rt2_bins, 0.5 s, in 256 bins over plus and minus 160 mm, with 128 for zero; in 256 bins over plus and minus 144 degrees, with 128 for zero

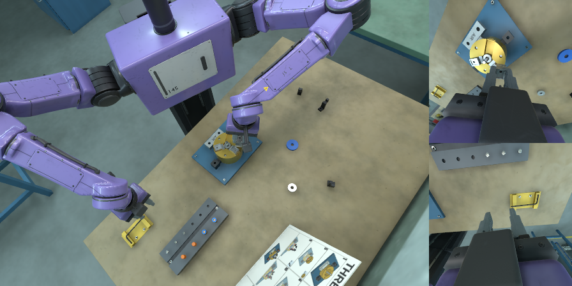R 400 -311 131, 0 0 -100, 45 -89 0, 40. L 335 64 133, -8 -12 -99, 54 83 -15, 22. Base. Camera 678 -68 898, -44 6 -90, 43 89 -15

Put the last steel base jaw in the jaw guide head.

0 128 128 128 128 128 128 147 99 119 104 127 128 125 221 128 128 128
